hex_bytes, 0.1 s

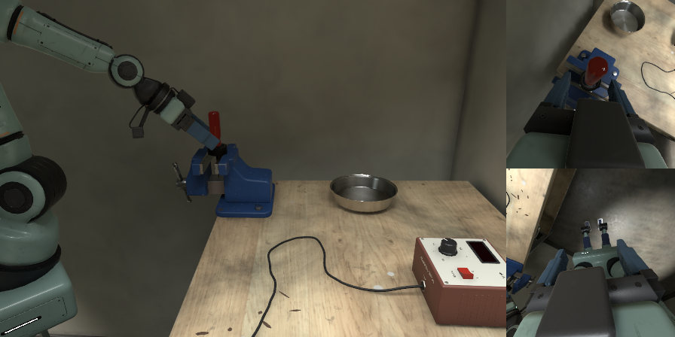R -355 111 278, 0 100 0, -78 0 -63, 94. L -112 250 826, 68 71 18, 25 0 -97, 72. Camera 415, -2 37 93, 100 4 0

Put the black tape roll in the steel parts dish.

8008008008008008000007FC7FF8438008008003BE
